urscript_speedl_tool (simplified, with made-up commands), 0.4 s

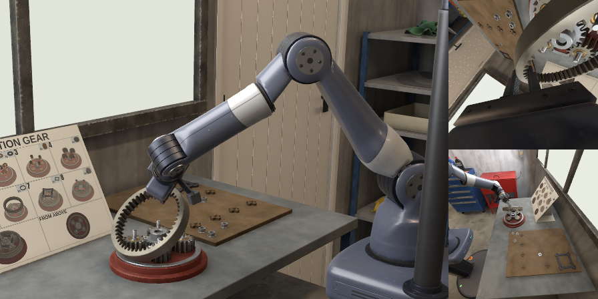R -120 503 1569, -7 59 81, -49 68 -54, 19. Base. Camera 673, 1 25 97, 100 -2 0

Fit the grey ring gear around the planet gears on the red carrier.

speedl(in_tool([0.048, 0.002, 0.067, -0.37, 0.00, 0.27]), a=5)
rq_move(254)
set_base([0.000, 0.000, 0.000])
